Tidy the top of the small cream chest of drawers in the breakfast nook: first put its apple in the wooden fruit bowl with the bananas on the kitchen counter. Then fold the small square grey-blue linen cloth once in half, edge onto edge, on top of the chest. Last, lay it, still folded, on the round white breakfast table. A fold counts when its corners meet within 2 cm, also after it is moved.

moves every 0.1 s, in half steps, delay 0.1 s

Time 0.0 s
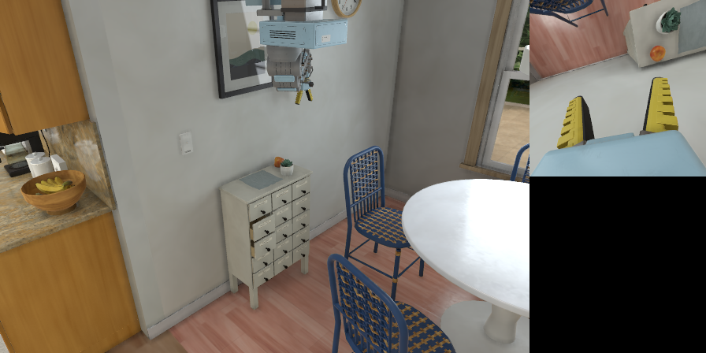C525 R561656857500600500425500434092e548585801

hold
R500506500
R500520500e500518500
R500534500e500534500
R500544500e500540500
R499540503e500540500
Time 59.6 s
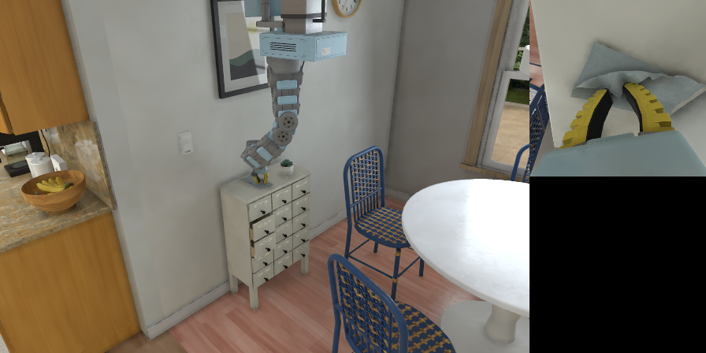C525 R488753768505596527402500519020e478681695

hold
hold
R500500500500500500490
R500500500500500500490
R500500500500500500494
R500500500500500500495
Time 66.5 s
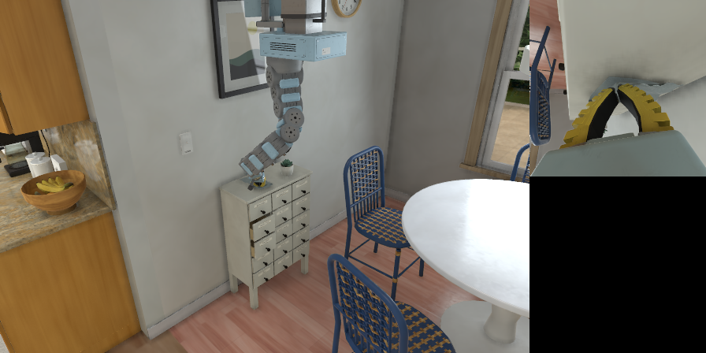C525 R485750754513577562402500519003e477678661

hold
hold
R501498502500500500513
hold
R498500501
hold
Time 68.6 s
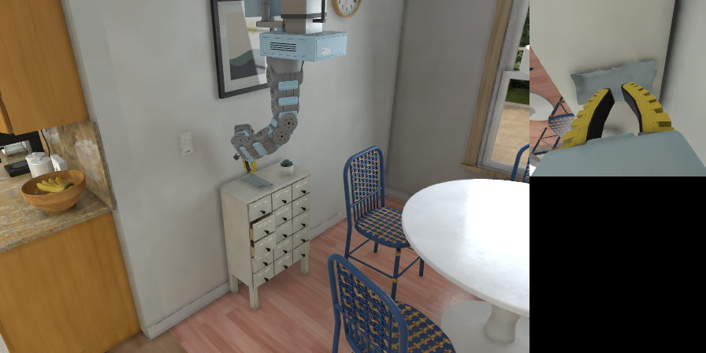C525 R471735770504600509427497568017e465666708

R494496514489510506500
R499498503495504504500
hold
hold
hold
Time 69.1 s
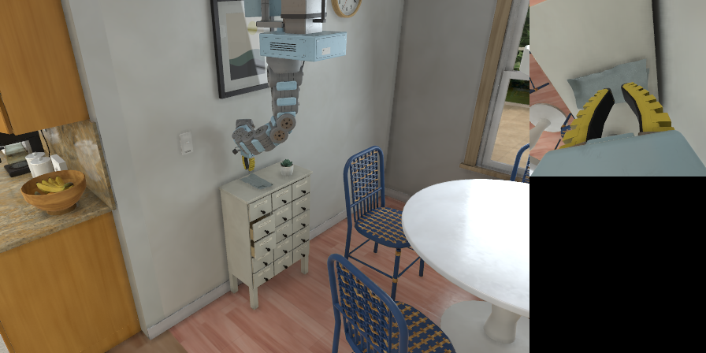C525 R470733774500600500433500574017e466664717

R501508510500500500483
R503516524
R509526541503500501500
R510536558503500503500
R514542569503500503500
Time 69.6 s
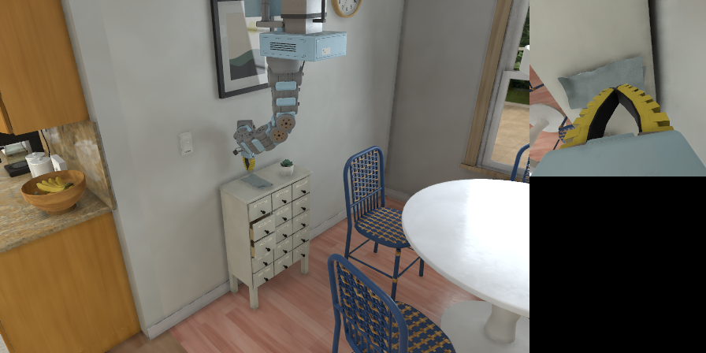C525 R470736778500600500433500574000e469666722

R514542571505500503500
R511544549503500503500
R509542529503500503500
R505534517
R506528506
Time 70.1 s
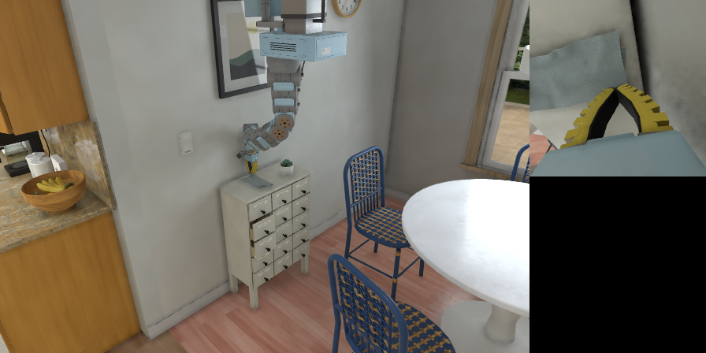C525 R473748793499600501433498575000e479671737

R513514508
R519504515
R516500518
R513500515
R509500508
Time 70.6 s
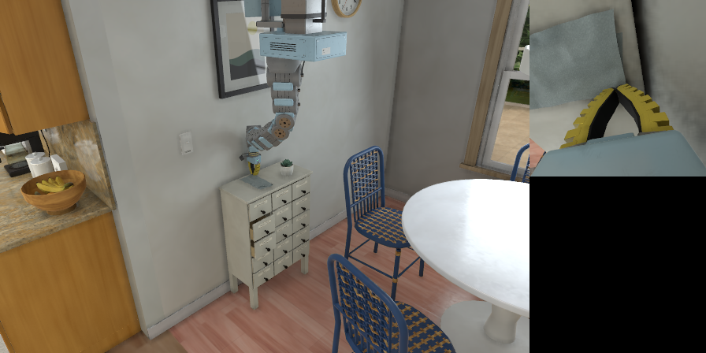C525 R477753797498600502433497575000e483673741

hold
hold
hold
R498488501
R494480495
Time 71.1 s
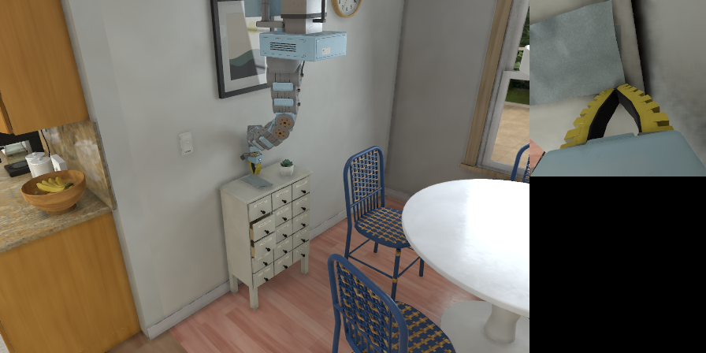C525 R478752798498600503433497575000e484673742

R480480483
R465486469
R459498463
R464512465
R479520481
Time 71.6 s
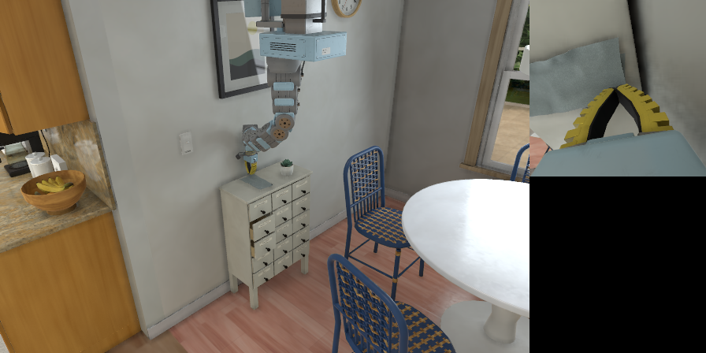C525 R471749792498600503433496574000e478672735

R494524495
R509516510
R517506515
R521500521e514494519
R521500519
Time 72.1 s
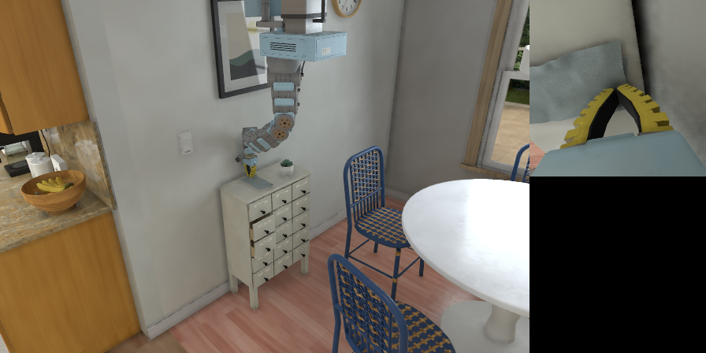C525 R471753792498600503433497574000e479674735

R521500519
R520500517
R517500514
R514500510
R508502506
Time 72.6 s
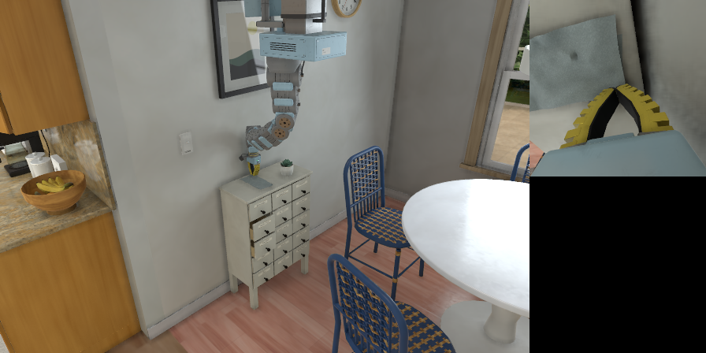C525 R477753797498600503433497575000e483673740

hold
hold
hold
hold
R497490499
R494478495
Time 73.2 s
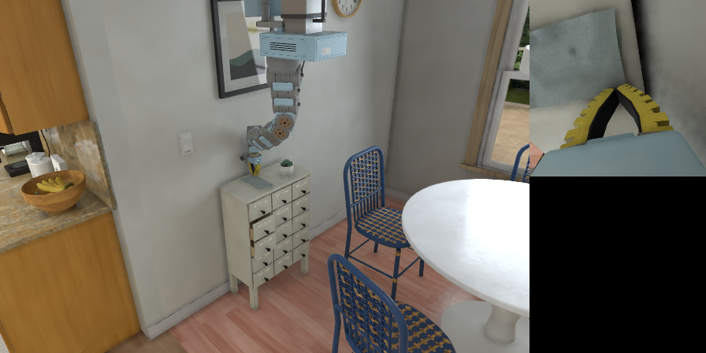C525 R477753798498600503433497575000e484673741

R481472485
R466474473
R448484456
R434496445
R434502443
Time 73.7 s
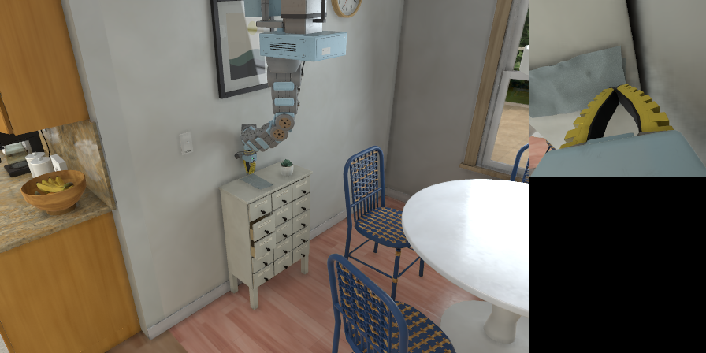C525 R468747790497600503433496574000e476671734

R443508451
R462524466
R483536485
R497530497
R500520500
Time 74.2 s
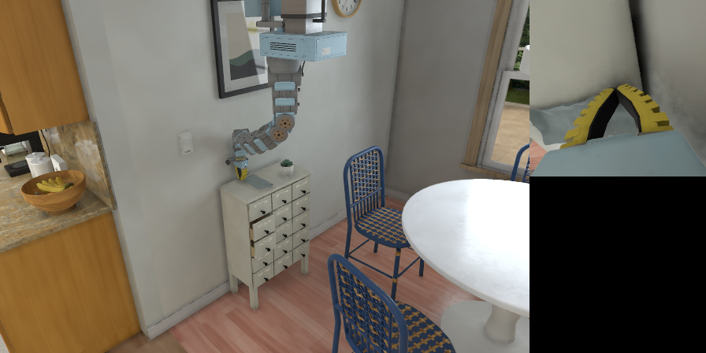C525 R457753780498600503433497575000e469672725

hold
R502504499
R505502503
R508502506
R511502507
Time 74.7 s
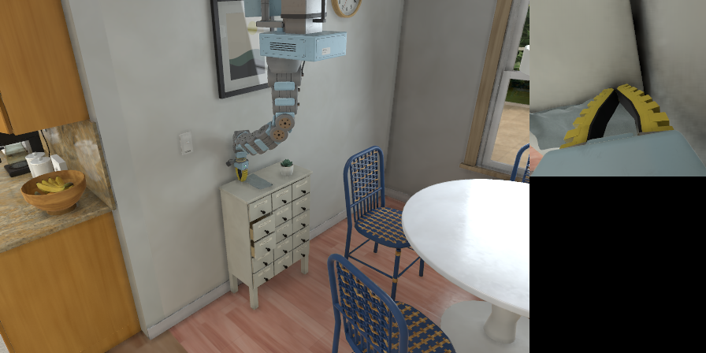C525 R458755781498600503433497575000e471674725

R511500507
R511496507e503492510
R509492510
R512494513
R523498518
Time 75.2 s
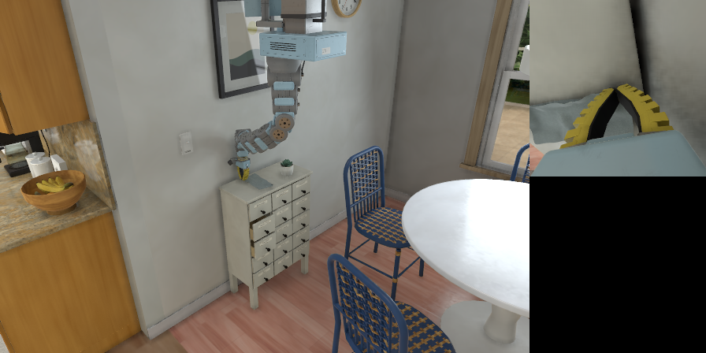C525 R460754783498600503433497574000e472672727

R526500523
R529500524
R529498526
R529498526
R527498527
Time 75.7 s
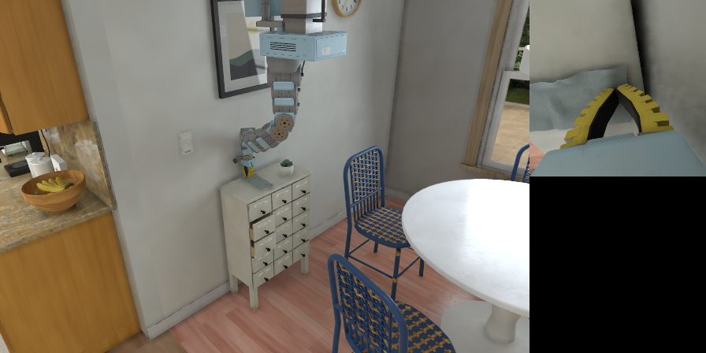C525 R468754790498600502433497575000e476673733

R529498526
R527500525
R526502523
R525502519
R519500515
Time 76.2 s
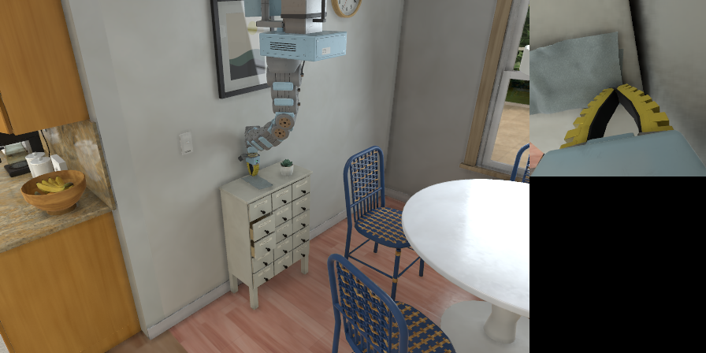C525 R475753797498600503433497575000e482673740

R509500510
hold
R500498500
hold
hold
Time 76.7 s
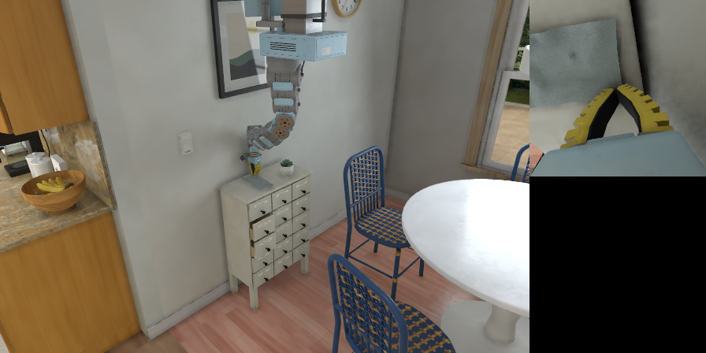C525 R477753799498600503433497575000e485673742

R500490500500500500540
R501480497500498500540
R501472489500482500540
R501468483499466498533
R500476479499454498500
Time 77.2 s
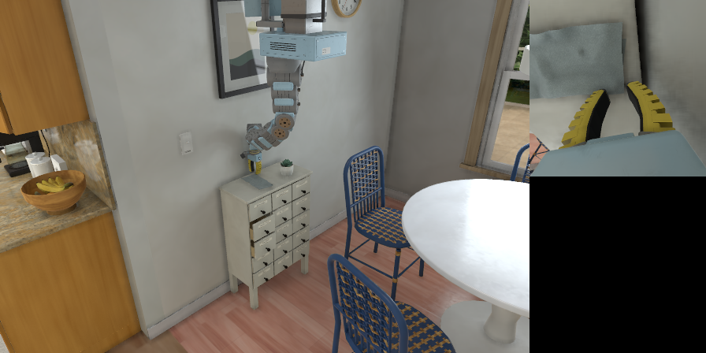C525 R478748797497600503427496568042e483672740

R497486478501444497500e482496476
R499488477501440496500
R495488478501440496500
R495490483501440497500
R488496483501440497500
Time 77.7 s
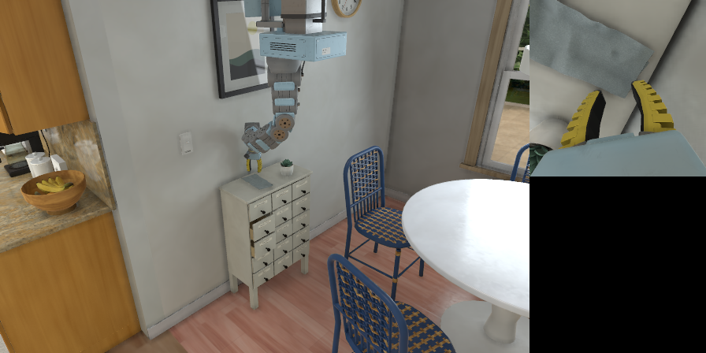C525 R477744791498600503402498520047e478671733

R481500487501440496500
R476502491501440496500
R475504493501442497500
R473506494501442497500e490502495
R473506496501444497500e490500495
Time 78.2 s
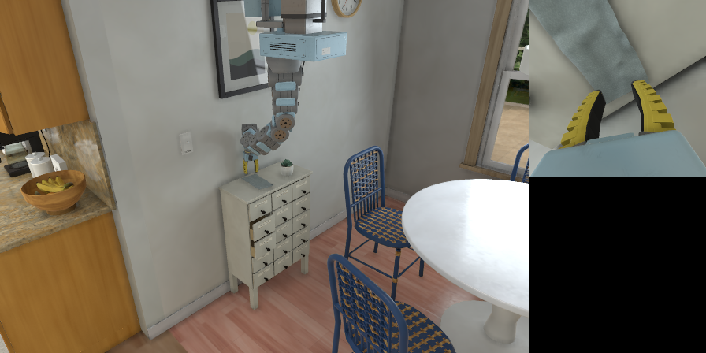C525 R471744788499600503407501463047e476673729

R475504495500450500500e492502496
R484504495500466500500
R489502497502480499500
R494502500500490500500
hold
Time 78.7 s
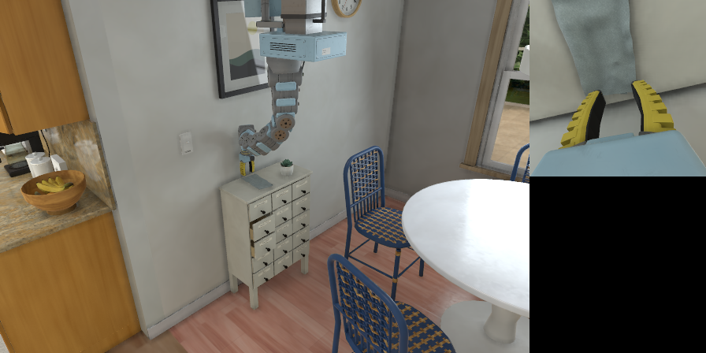C525 R466745787499600504425502434047e474674728

R501500502500500500500
hold
hold
hold
R500508500
R498520501
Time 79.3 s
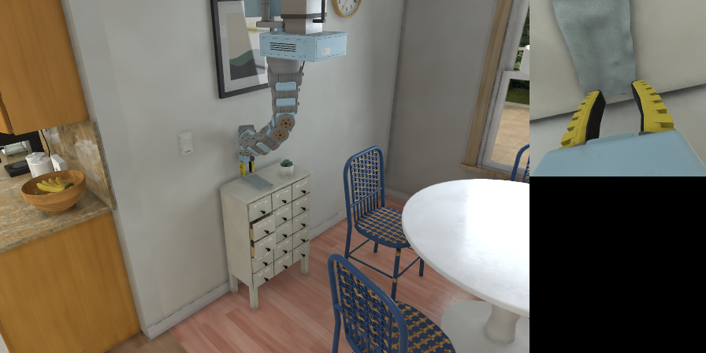C525 R466745787499600504426502433047e474674728

R496532499
R496538501
R499532503
R500522500
R499510498
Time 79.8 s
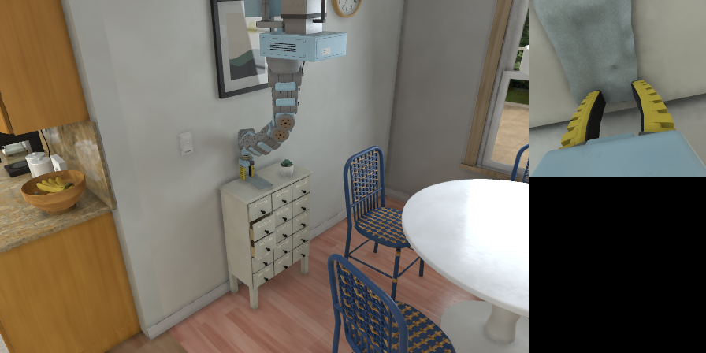C525 R465754787499600503426502433047e476677730

hold
hold
R501508497500500500490
R501508497500500500490
R503510497502500499490
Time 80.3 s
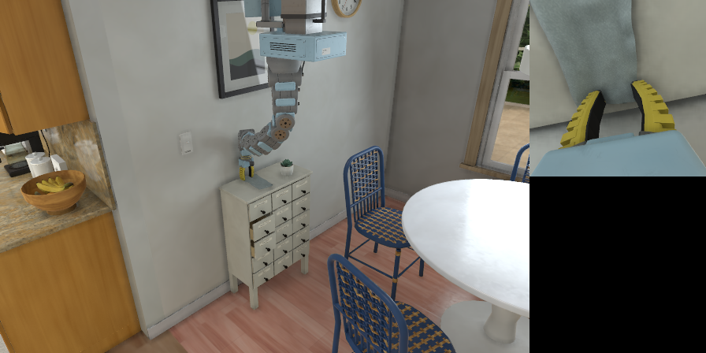C525 R465754788499600503426501433045e477677730

R503508497502500499490
R503508495
hold
hold
R503508497
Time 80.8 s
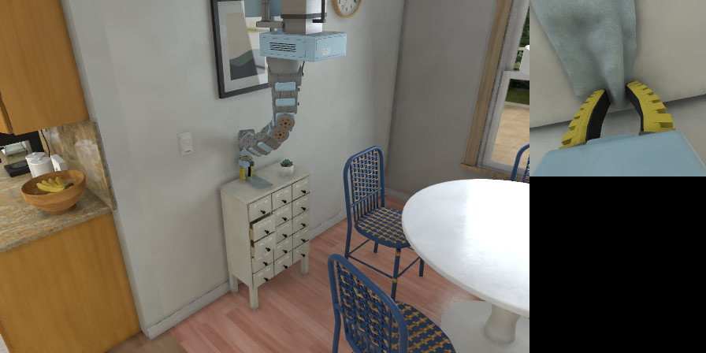C525 R465754788499600504426502433031e476677730

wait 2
R506502498
R509496501
R514496510
R521496519
R526498523
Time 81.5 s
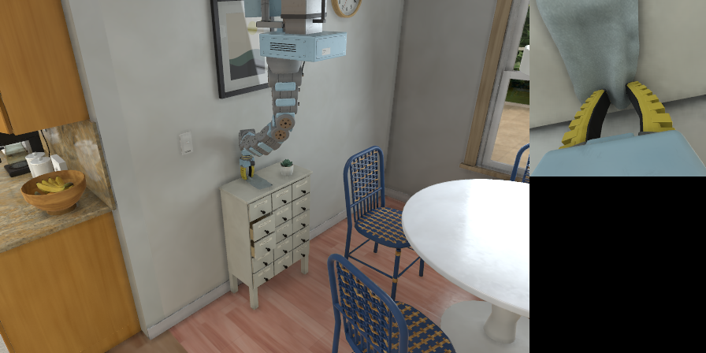C525 R467753788499600504426502433031e477677731

R526500523
R524500522
R523500518
R516500510
hold
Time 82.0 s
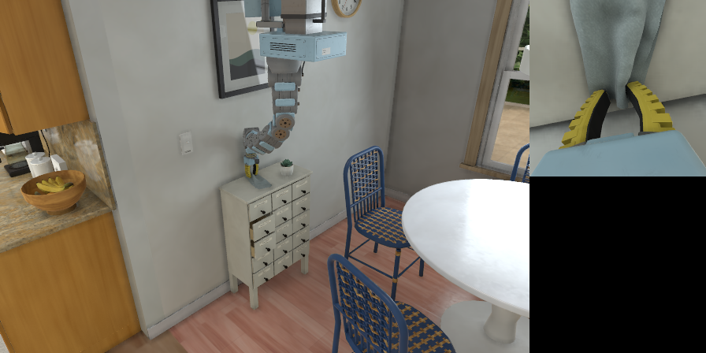C525 R473753795499600504426502433031e482677736

R500500500
hold
R498500501500500500515
R494500495
R491496490
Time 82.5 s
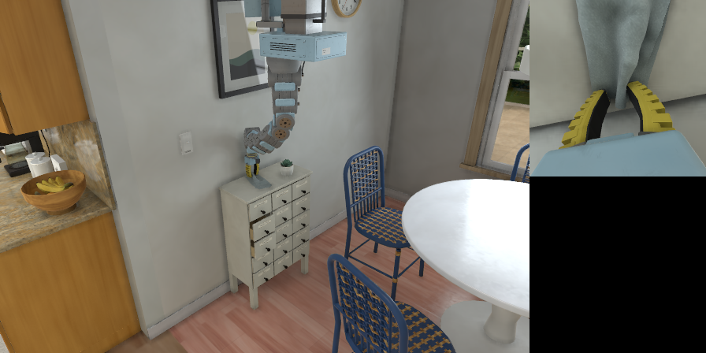C525 R474753795499600504426502433038e482677737

R484486484
R482474483
R483468480
R483470478
R484478484
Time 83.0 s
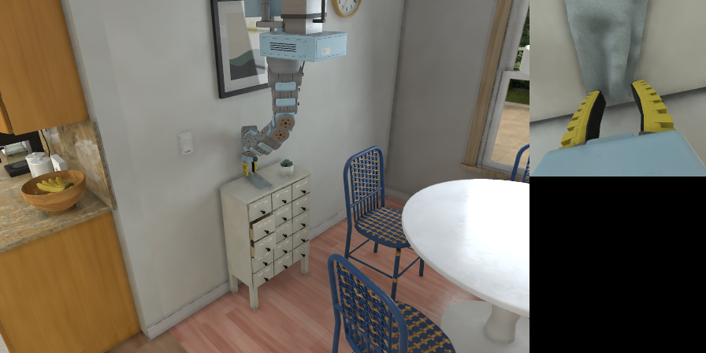C525 R470747790499600504426502433047e478676732

R489486491
R492494496
hold
hold
hold
R506498492500504500507e496494493
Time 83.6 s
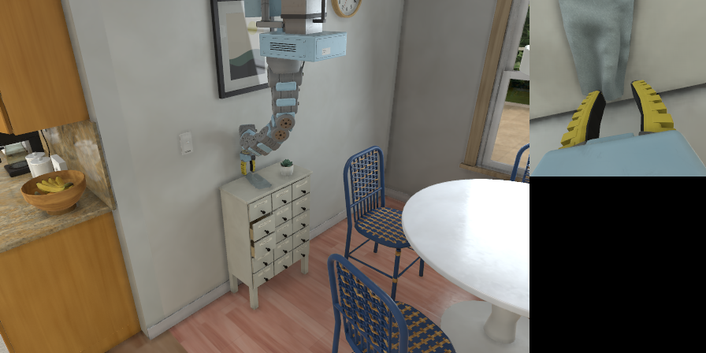C525 R468744788499600504426502433047e476675729

R512496479500510500500
R524494457497518499500
R535492439497524499500
R540498422497528499500
R545500418497530497500
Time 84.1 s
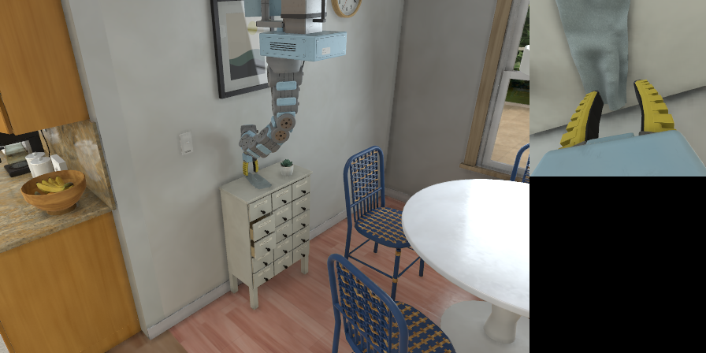C525 R473743780499600504418501443055e475674720

R542506422495530497500
R538510433495526497500e500500448
R529510451497520497500
R516506470497512499500
R507502487
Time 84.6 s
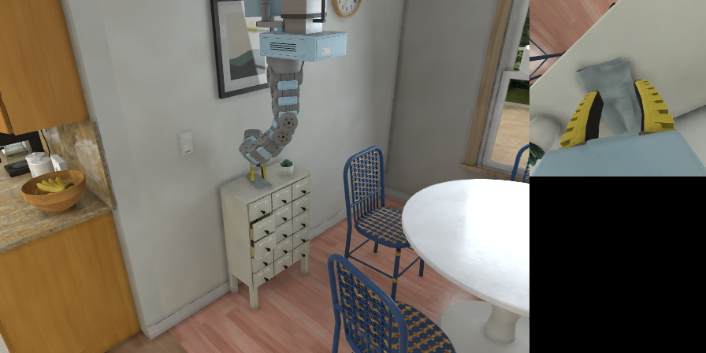C525 R484744761501600501406502465055e476675704

hold
hold
hold
R503510495500496500500
R507522489500490500500
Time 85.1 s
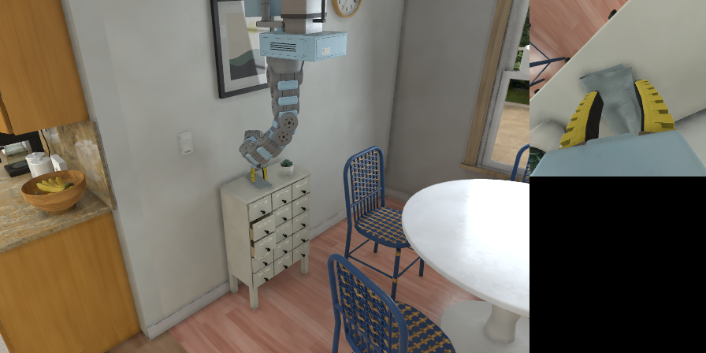C525 R485744759501600501406501467055e476675703

R511534482500486500500
R509542482500484500500
R507538487500488500500
R501524497
R501510502
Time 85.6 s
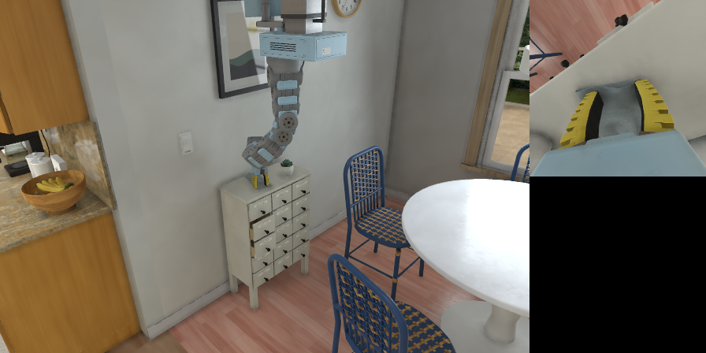C525 R487754756501600500410501456055e479681699

R500508500
hold
hold
R500508500500500500490
hold
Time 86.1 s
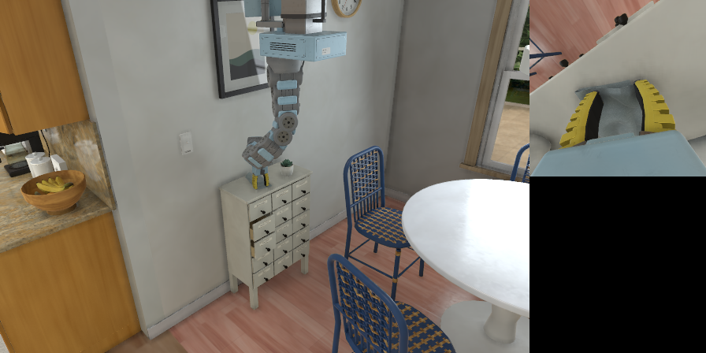C525 R487754756501600501410501456054e480681699

hold
hold
hold
hold
R499504498496500508500
R499502498493500513500
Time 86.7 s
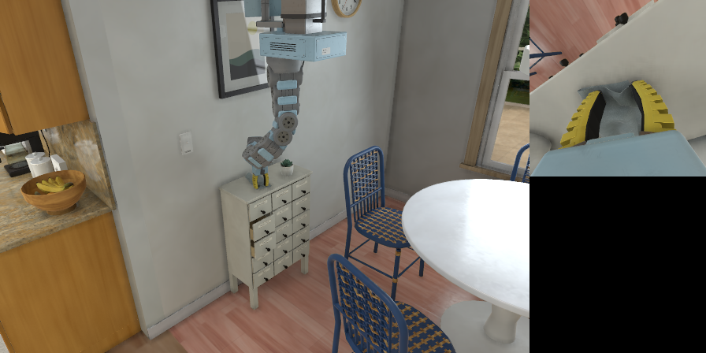C525 R487754756500600500410500456046e480681699

R499504498495500510500
R497504499
hold
hold
R497506499499500503490
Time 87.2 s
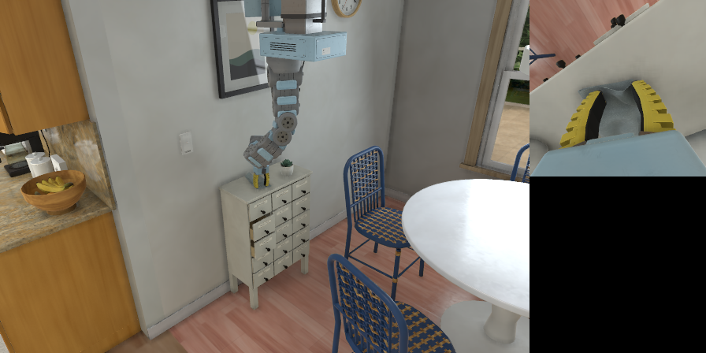C525 R487753756496600498410495456046e481681702

R497506499499500503490
R497504497499500503490
R495504497499500503493
R497504497
hold
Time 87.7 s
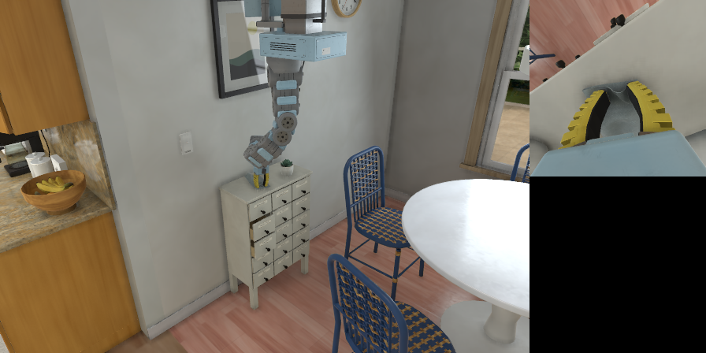C525 R487754756495600497410495456032e481681702

hold
hold
R497494499502500499500
R497480499501502497500
R498466501502512493500
R500458506503526491500e474472498
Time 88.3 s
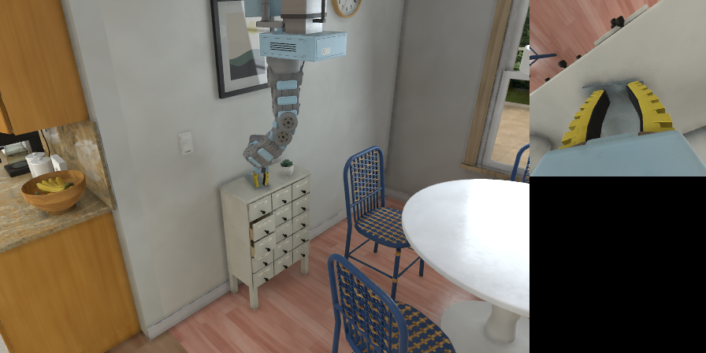C525 R487751756497600499409497458032e481680701

R501468508501544496500e473468507
R501482510499558498500
R503490510499562498500
R501490510500562500500
R504490511500562500500
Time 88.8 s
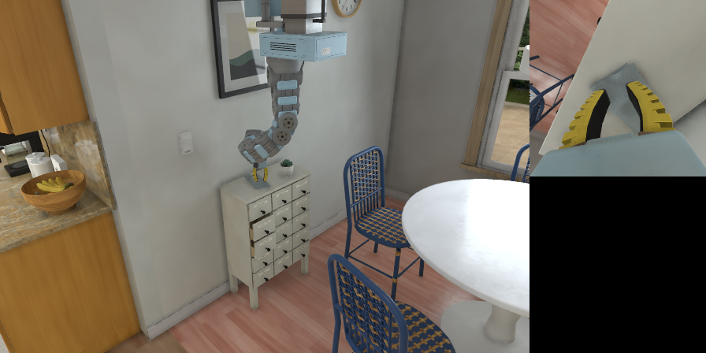C525 R487744758500600500400500499032e475673703

R501490510500562500500
R501490510500562500500
R501490510500562500500e497492511
R503490510500560500500e501496508
R503490510500560500500e504502507
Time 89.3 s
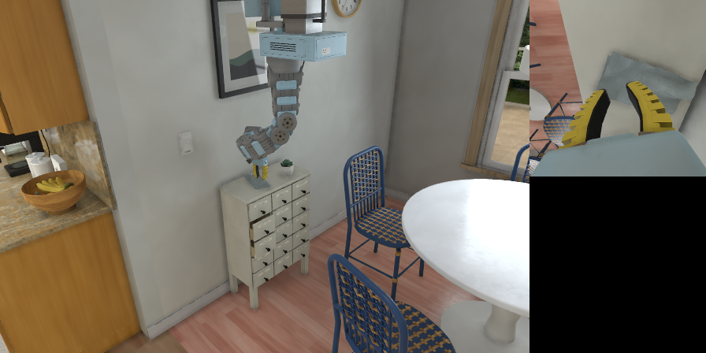C525 R487741761500600500420500561032e472668707

R501492510500558500500
R501492510500552500500
R500494506500538500500
R501496504500524500500e503502501
hold
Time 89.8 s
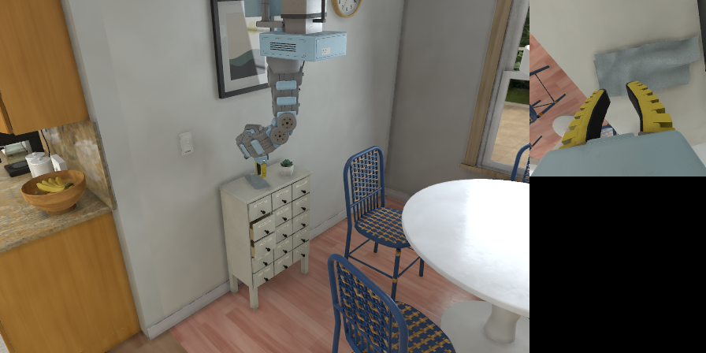C525 R488739763500600500456500590032e471666709

hold
R501500502500500500500
hold
R500502500500500500512
R497510497
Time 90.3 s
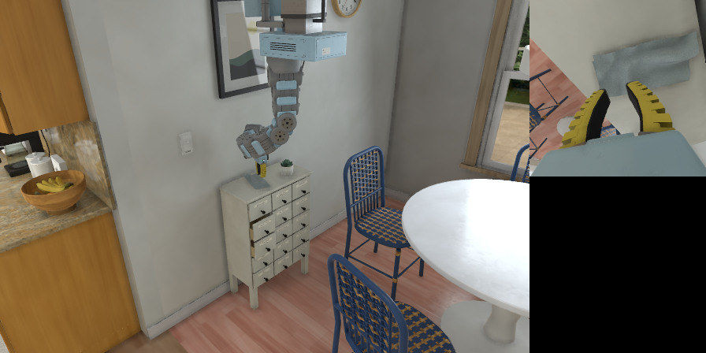C525 R488739764500600500459500591033e472667709

R492520494
R491538492
R491552490
R493554492
R497546497
